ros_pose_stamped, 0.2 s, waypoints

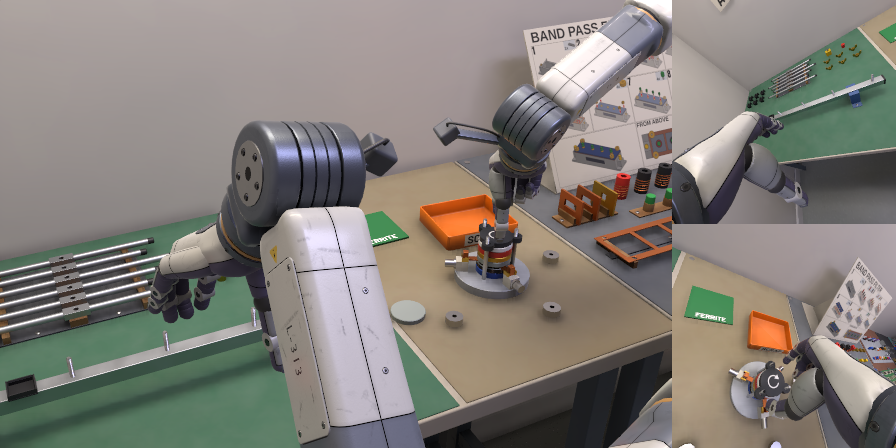R 505 -89 105, 0 0 -100, 59 -81 0, 41, tips 15 8 124, 15 85 126, 6 44 75, -10 40 67, -21 39 60. L 438 445 241, 0 0 -100, -100 0 0, 96, tips 15 12 123, 21 -106 124, 4 -106 125, -13 -107 122, -28 -104 102. Base. Camera -7 771 665, 61 -62 -50, -72 -70 -1
right_pose: {position: {x: 0.5053, y: -0.0891, z: 0.1054}, orientation: {x: -0.951, y: -0.309, z: 0.000, w: 0.002}}
right_gripper: {position: 0.0409}
right_thumb: {thumb_x: 0.0152, thumb_y: 0.0083, thumb_z: 0.1242}
right_index: {index_x: 0.0153, index_y: 0.0850, index_z: 0.1256}
right_middle: {middle_x: 0.0060, middle_y: 0.0436, middle_z: 0.0746}
right_ring: {ring_x: -0.0099, ring_y: 0.0403, ring_z: 0.0665}
right_little: {little_x: -0.0215, little_y: 0.0389, little_z: 0.0595}
left_pose: {position: {x: 0.4380, y: 0.4455, z: 0.2415}, orientation: {x: -0.707, y: 0.707, z: 0.000, w: 0.000}}
left_gripper: {position: 0.0960}
left_thumb: {thumb_x: 0.0150, thumb_y: 0.0120, thumb_z: 0.1231}
left_index: {index_x: 0.0211, index_y: -0.1057, index_z: 0.1242}
left_middle: {middle_x: 0.0040, middle_y: -0.1062, middle_z: 0.1253}
left_ring: {ring_x: -0.0125, ring_y: -0.1069, ring_z: 0.1215}
left_little: {little_x: -0.0281, little_y: -0.1044, little_z: 0.1022}
base: {forward: 0.0000, left: 0.0000, turn_left: 0.000}

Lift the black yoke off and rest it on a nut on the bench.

right_pose: {position: {x: 0.5053, y: -0.0891, z: 0.0874}, orientation: {x: -0.951, y: -0.309, z: 0.000, w: 0.001}}
right_thumb: {thumb_x: 0.0152, thumb_y: 0.0080, thumb_z: 0.1242}
right_index: {index_x: 0.0153, index_y: 0.0852, index_z: 0.1254}
right_middle: {middle_x: 0.0060, middle_y: 0.0436, middle_z: 0.0747}
right_ring: {ring_x: -0.0099, ring_y: 0.0404, ring_z: 0.0667}
right_little: {little_x: -0.0211, little_y: 0.0394, little_z: 0.0591}
left_pose: {position: {x: 0.4382, y: 0.4456, z: 0.2414}, orientation: {x: -0.707, y: 0.707, z: 0.000, w: 0.000}}
base: {forward: -0.0001, left: -0.0001, turn_left: 0.000}
